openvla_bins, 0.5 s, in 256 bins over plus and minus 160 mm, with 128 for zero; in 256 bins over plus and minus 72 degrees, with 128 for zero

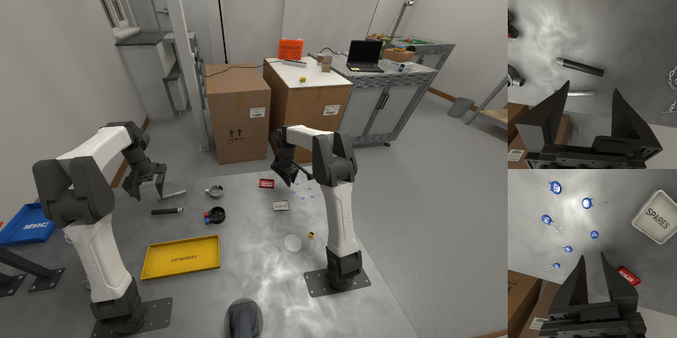R 167 63 827, 0 72 69, -69 50 -52, 28. L -381 102 675, 2 76 65, -99 13 -11, 75. Camera 650, 0 -73 -69

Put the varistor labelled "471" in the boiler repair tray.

135 145 119 127 130 129 97 128 128 128 128 128 128 255
